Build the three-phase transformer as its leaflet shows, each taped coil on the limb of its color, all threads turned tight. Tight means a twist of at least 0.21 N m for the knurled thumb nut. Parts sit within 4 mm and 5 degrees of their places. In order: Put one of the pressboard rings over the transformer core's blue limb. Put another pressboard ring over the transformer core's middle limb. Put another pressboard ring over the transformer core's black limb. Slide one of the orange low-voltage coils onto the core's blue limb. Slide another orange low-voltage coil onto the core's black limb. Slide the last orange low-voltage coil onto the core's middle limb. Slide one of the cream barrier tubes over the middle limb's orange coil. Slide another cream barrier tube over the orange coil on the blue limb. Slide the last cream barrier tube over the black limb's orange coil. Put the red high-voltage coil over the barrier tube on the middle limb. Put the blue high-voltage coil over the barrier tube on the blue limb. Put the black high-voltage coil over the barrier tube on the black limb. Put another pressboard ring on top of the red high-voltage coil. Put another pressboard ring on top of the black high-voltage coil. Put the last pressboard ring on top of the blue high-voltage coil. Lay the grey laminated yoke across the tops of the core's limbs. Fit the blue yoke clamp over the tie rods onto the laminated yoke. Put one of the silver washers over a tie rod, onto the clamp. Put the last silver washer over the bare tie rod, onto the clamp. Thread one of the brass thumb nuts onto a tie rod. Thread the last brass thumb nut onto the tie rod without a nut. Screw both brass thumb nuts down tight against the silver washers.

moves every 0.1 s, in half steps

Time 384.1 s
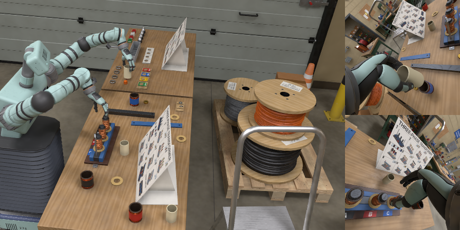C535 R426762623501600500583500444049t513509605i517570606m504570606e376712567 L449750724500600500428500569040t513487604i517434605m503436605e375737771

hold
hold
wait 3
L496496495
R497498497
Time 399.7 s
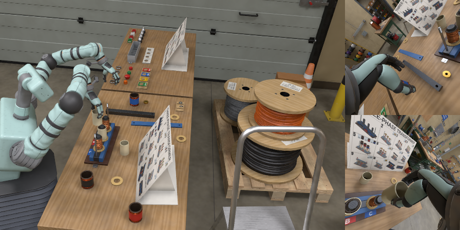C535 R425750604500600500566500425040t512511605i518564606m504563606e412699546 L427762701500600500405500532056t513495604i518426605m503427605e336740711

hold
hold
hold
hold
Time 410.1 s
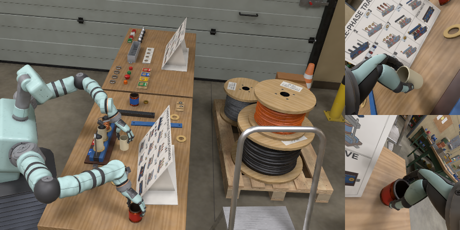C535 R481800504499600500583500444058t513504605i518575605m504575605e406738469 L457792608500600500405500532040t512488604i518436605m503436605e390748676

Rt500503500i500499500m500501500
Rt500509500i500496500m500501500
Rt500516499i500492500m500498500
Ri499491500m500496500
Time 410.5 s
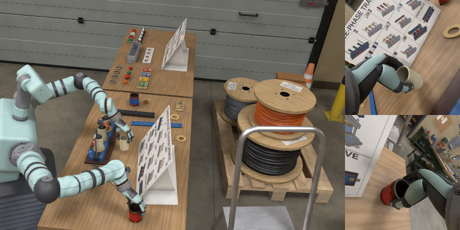C535 R481800504499600500583500444053t513507605i518572605m503573605e406738469 L457792608500600500405500532040t512488604i518436605m503436605e390748676

Rt501517498i499488499m500493499
Ri499487499
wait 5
R498478501 L486480515
R498464501 L473462531
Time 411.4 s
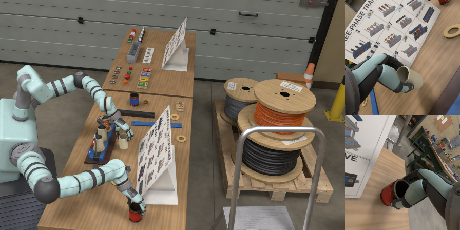C535 R481798504499600500583501444052t513507605i518571605m503572605e405738469 L455789610500600500405500532040t512488604i518436605m503436605e389747677

R497458503 L460446544
R495460504 L454436555
R496474501 L449430561
L446428564
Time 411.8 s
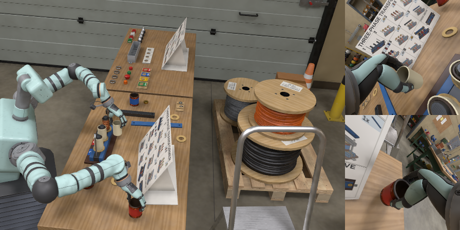C535 R481793504499600500583500444052t513507605i518571605m503572605e404738469 L445776622501600500405501532040t512488604i518436605m503436605e380740688

L443434567
L440442570
L442458570
L447476566
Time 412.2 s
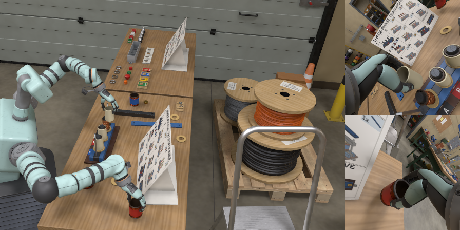C535 R481793504499600500583501444052t513507605i518571605m503572605e404738469 L433766637501600500405501532040t512488604i518436605m503436605e364735699

L457486552
L469494537
L481496519
hold
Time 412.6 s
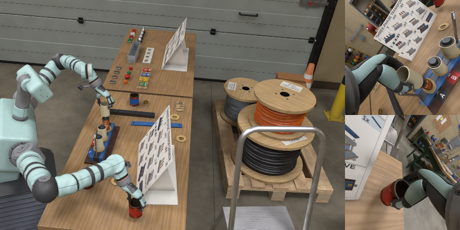C535 R481793504499600500583500444052t513507605i518571605m503572605e404738469 L428765643501600500405501532040t512488604i518436605m503436605e355735704

hold
hold
L496510501
L496520499
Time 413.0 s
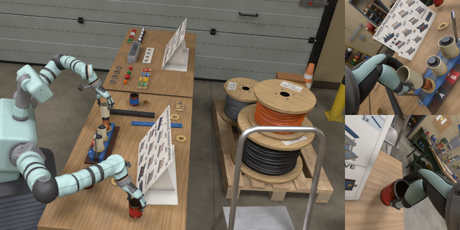C535 R481793504499600500583501444052t513507605i518571605m503572605e404738469 L428766643500600500405500532040t512488604i518436605m503436605e355736704

L498518501
L498516501
L496516501
R496494501 L496518501
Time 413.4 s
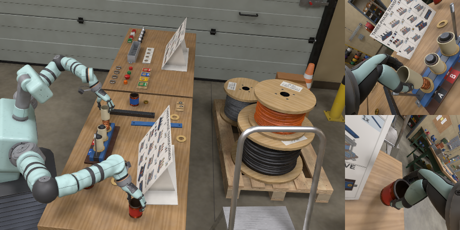C535 R481793504499600500583501444052t513507605i518571605m503572605e404738469 L428771643500600500405500532040t512488604i518436605m503436605e356738705

L496530501
L496544501
L498554501
L498558501e504524505
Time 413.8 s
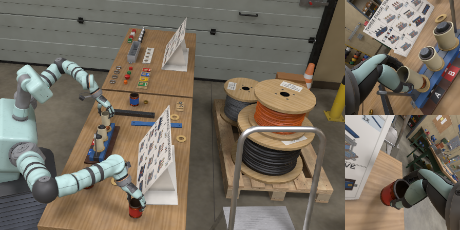C535 R481793504499600500583501444052t513507605i518571605m503572605e404738469 L428780643500600500405500532040t512488604i518436605m503436605e356742706

L496546501
L496528501
L496514499
hold
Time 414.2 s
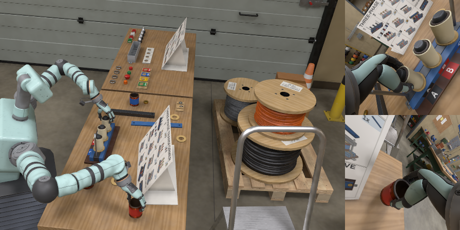C535 R481793504499600500583500444052t513507605i518571605m503572605e404737469 L428788643500600500405500532040t512488604i518436605m503436605e356745706

hold
R488488521 L496496501t501491499i499506499
R478482546 L497492503t500497500i500502500m500501500
R469474566 L498474507t500501500i500499500m500499500
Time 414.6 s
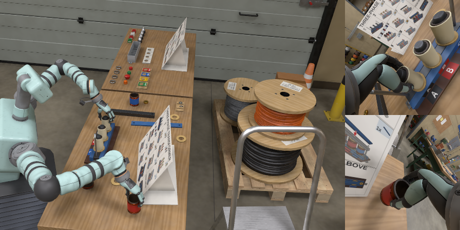C535 R478791511500600500583500444052t513507605i518571605m503572605e406737470 L428787643500600500405500532041t512489604i518435605m503435605e356745707

R462470579e528474530 L502454512t500501500i500499500m500498500
R459468587 L508444529500498500500t500502500i500498500m500498500
R458466589 L516446550500494500500t500502500i500498500m500497500
R456468592 L523460570500492500500t500505500i500494500m500494500
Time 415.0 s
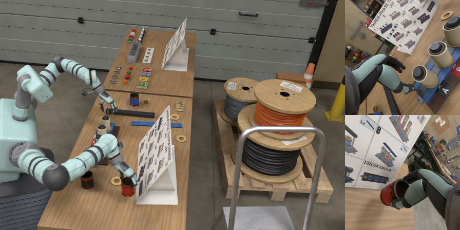C535 R471786527500600500583500444052t513507605i518571605m503572605e412731477 L430777649500600500405500530045t512491604i518433605m503433605e354741707

R455468595 L530480583500492500500t500510500i500489500m500489500
R455468595 L532500590500492500500t500514500i500485500m500485500
R456468592 L534512594501492497500t500512500i500487500m501486500
R456468592 L534518594501492497500
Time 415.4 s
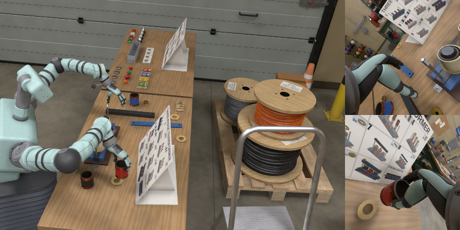C535 R460779550500600499583500444052t513507605i518571605m503572605e420723490 L439777672500600500403500524078t512506604i518416606m503416605e350744709

R456468592 L534520594502490499500i500497500
R456468592 L534520594502490499500m500499500
R456468592 L533520592502492499500t501500500
R456468592 L533522592502490499500
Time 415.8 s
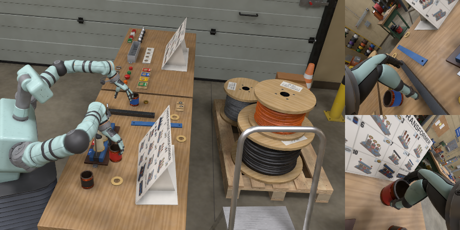C535 R451773571500600499583500444052t513507605i518571605m503572605e425715509 L447782693499600500402499517081t512507604i518414605m504414605e352748709

R456468592 L533522592501490497500
R456468592 L535520592501492497500
R456470590 L534520590502492499500
R456472590 L531518580502490499500
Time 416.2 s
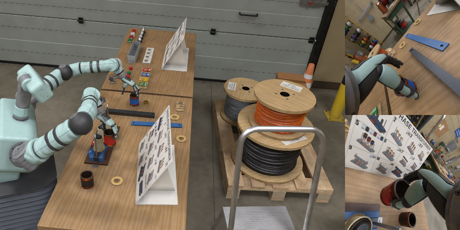C535 R441768592500600499583500444052t513507605i518571605m503572605e424709529 L454788714499600499401499511081t513507604i518414605m504414605e359753707

R458472591 L527514569501492497500
R458478589 L521510552504494499500
R456486590 L514506533504496499500
R459492582 L507500514
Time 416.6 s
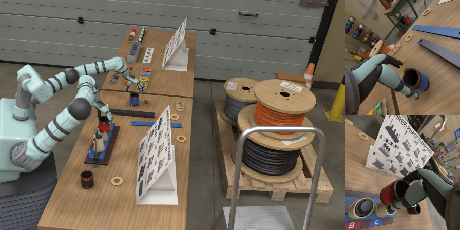C535 R432765612499600499583500444052t513507605i518571605m503572605e419707550 L459791725500600499400500507081t513507604i518414605m504414605e368756701

R465494570 L500498500502498499500
R474494552
R481496536 L498494494
R492496518
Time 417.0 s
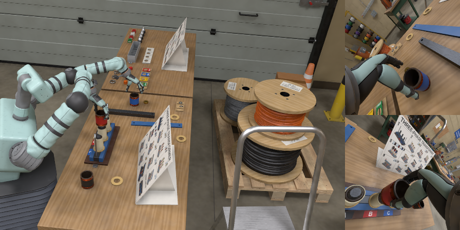C535 R426765623499600499583500444052t513507605i518571605m503572605e413708563 L459791726500600500400500507081t513507604i518414605m504414605e369756701

hold
R499494496
hold
hold
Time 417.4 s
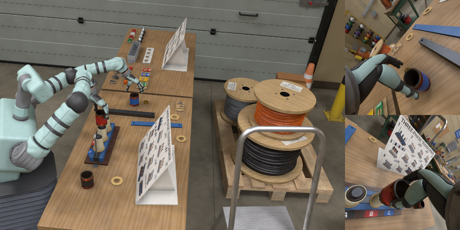C535 R426765623499600500583500444052t513507605i518571605m503572605e413708563 L459791726500600500400500507081t513507604i518414605m504414605e369756701

hold
R499496496 L496496495
R500496494 L495496491
hold
L496494495
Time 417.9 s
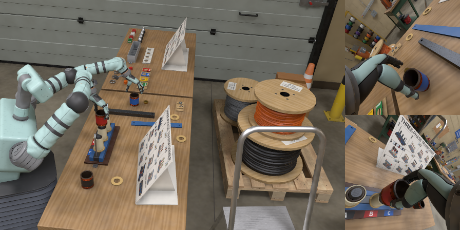C535 R427765623499600500583500444052t513507605i518571605m503572605e413708563 L459791725500600500400500507081t513507604i518414605m504414605e368756702

hold
hold
R499508498
R499518498
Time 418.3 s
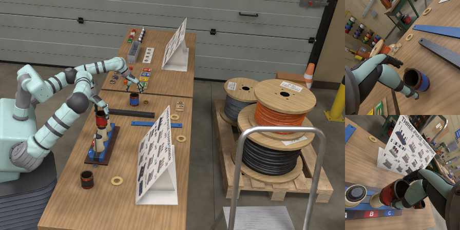C535 R427766623499600500583500444052t513507605i518571605m503572605e414709563 L459791725500600500400500507081t513507604i518414605m504414605e368756701

R499518498
R499514496
R497512497
R497516497
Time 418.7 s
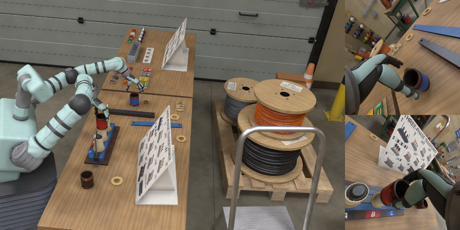C535 R427771623500600500583500444052t513507605i518571605m503572605e416711564 L459791725500600500400500507081t513507604i518414605m504414605e368756701

R497530497
R499544498
R499552498e526542512
R499554496
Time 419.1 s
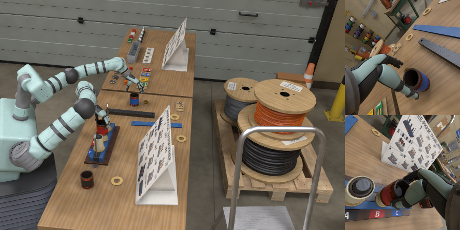C535 R427782623499600500583500444052t513507605i518571605m503572605e420717566 L459791725500600500400500507081t513507604i518414605m504414605e368756701

R499542496
R499528496
R499512496
hold
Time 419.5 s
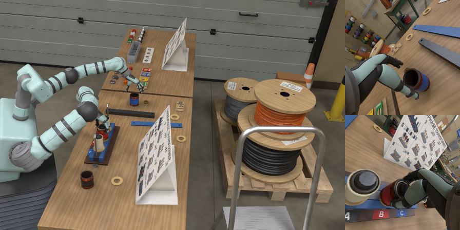C535 R427788623500600500583500444052t513507605i518571605m503572605e422722567 L459791725500600500400500507081t513507604i518414605m504414605e368756701

hold
hold
Rt501509500i500494500m500497500 L497518497t500493500i500504500m500505500
R499492496t501500500i500500501m500500501 L497540497t500488500i500509500m500511500
R499474496t500499500i500501500m500501500 L497540497t500488500i500509500m500512500
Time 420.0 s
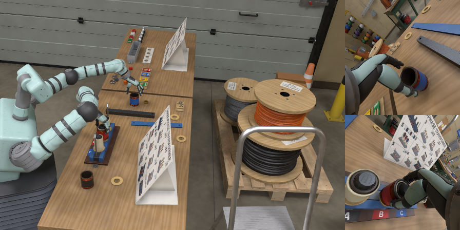C535 R427788623499600500583500444054t513506605i518572606m503572606e422722567 L459795725500600500400500507069t513501605i518419607m504419605e368758702

R500456494500498500500t500499500i500501500m500502500 L497530497t500489500i500506499m500512500
R505446483500494500500t499498500i500502499m500502499 L496514495t500494500i500507499m500510500e507504495
R510448469500490500500t499498500i500503500m500503500 Lt500499500i500509499m500505500
R520456450500482500500t500494500i500506500m500506500 Lt500493500i500499500m500501500
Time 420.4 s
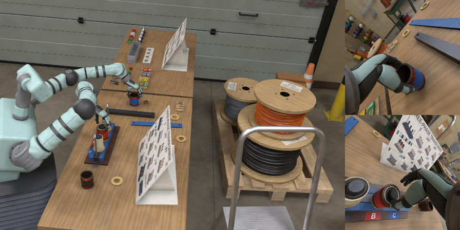C535 R428778620499600500585500448058t513504605i518574605m503575605e421715561 L459800725500600500400500507054t513495605i518428605m503429606e367759702

R528466437500474500500t500495500 Lt500485499i500501500m500502499
R533470427500470500500 L499494496t501479498i499504500m500504499
R536472421500468500500 L498488494t501482498i499507500m500506499
R537472419499466498500 L497468491t501483498i499510500m500509499
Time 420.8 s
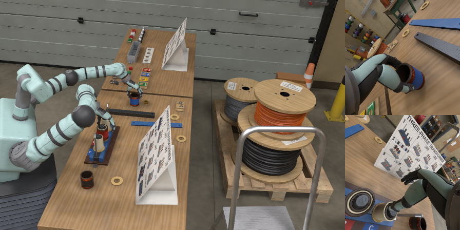C535 R436771605500600501595501468068t513499605i518579606m503579605e425711540 L459800725500600500400500507052t513491605i518426605m503427605e367759702

R536470417499466498500e508508387 L494450483
R534470418498468501500 L488446462
R534472418498468501500 L484448442i500510500
R535472420500468500500 L479452425500498500500
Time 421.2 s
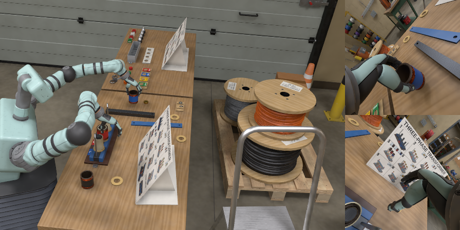C535 R444766587500600500600500494068t513499605i518579606m503580605e424713513 L457790718500600500400500507051t513491605i517426606m503428606e363754705

R537472419500468500500 L477460411
R537472419500468500500 L476462404500498500500
R535474420500468500500 L476462402
R531476427500470500500 L476462402498498501500
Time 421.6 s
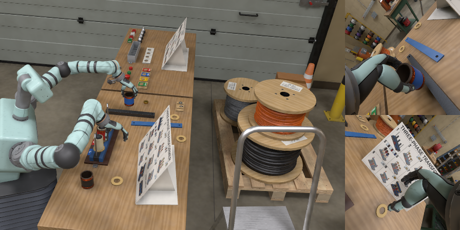C535 R453760569500600501598500520068t513499605i518579606m503580605e418720490 L452783698500600501400500505051t513491605i518426606m503428606e356748707

R525478440499474498500 L476462402
R520482455499482498500 L476462404498498501500e505468490
R514486467498488501500 L476462404
R505492483498494501500 L476460402498498501500
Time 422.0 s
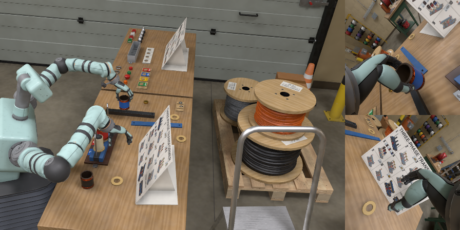C535 R458756559500600500594500535068t513499605i518579606m503580605e412725480 L448775676500600501400500503051t513491605i518426606m503428606e356741705

R501496496500498500500 L476464404
L476462404
L476462404500498500500
L476464404t499483498
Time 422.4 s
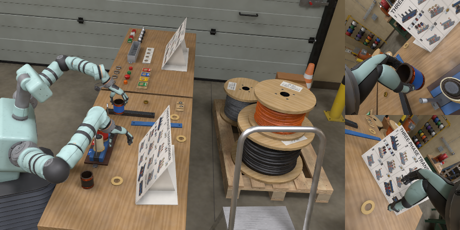C535 R459756558500600500593500536068t513499605i518579606m503580605e412725480 L443768655500600501400500501051t513491605i518426606m503428606e361735701

L475464405498498501500
R496498499 L474462403
L476464404500498500500
L477466406
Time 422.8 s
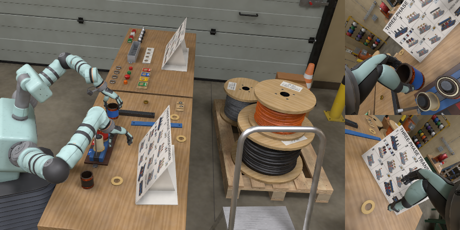C535 R459757558500600500593500536068t513499605i518579606m503580605e412725480 L438761633500600500400500500051t512491605i518426606m503428606e369726692

L475464407
L476466415499498498500
L481472428
L485478446
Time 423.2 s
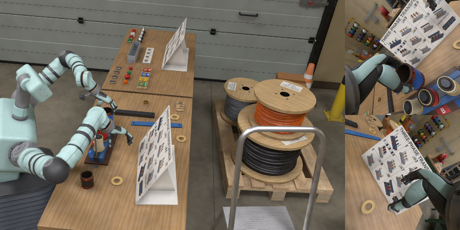C535 R459757558500600500593500536068t513499605i518579606m503580605e412725480 L434755614500600501400500498051t512491605i518426606m503428606e374717679

L488482462498500501500
L491488482
Lt502483498
L496494501
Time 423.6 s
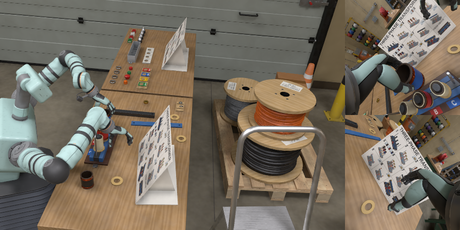C535 R459757558500600500593500536068t513499605i518579606m503580605e412725480 L433754609500600500400500498051t512491605i518426606m503428606e375715675

hold
hold
hold
R496496501 L497496503
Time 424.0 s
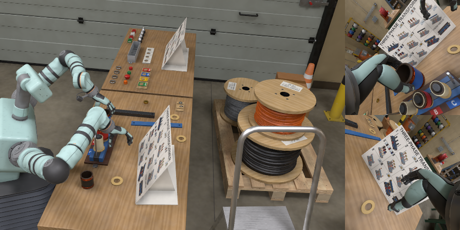C535 R459757558500600500593500536068t513499605i518579606m503580605e412725480 L433753609500600500400500498051t513491605i518426606m503428606e375715675

R495496504 L498496505
L498494505
hold
hold
hold
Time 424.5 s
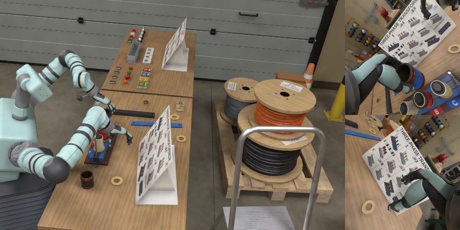C535 R458757559500600500593500536068t513499605i518579606m503580605e412725480 L433753610500600500400500498051t513491605i518426606m503428606e375715676

B500502498
B500507491
B500515481
B501523471
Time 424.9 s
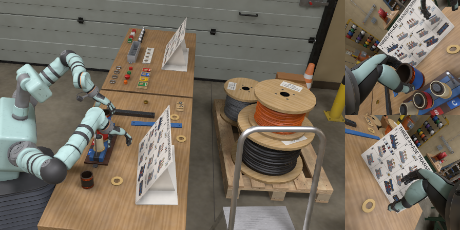C535 R457757557499600500594500533068t513499605i518579606m503580605e408725481 L433754608500600500400500501051t513491605i518426606m503428606e377715677

B501531461
B501538452
B502544445
B503549438
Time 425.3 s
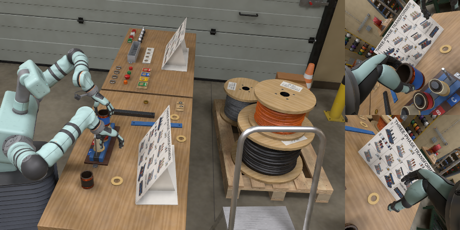C535 R448756553500600500598500519068t513499605i518579606m503580605e389725484 L432753608500600500401500516051t513491605i518426606m503428606e386715684

B503553431
R499496503 B504557427
B504560424
Lt500483498i499510500m501508499 B504561423
